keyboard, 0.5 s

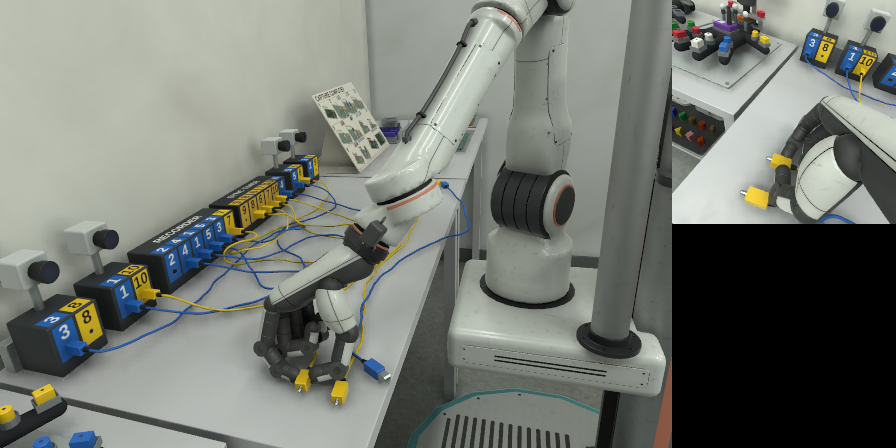R -76 431 530, -6 93 -37, -96 5 28, 0, tips 25 51 153, 26 83 156, 9 62 97, -14 57 87, -30 57 78. Base. Camera 429, -3 36 93, 100 8 0

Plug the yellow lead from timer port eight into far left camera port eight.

> a5 r17 w2 thumb 0 4 -1 index 1 -4 -2 middle 0 1 -6 ring 0 2 -5 little -1 2 -5
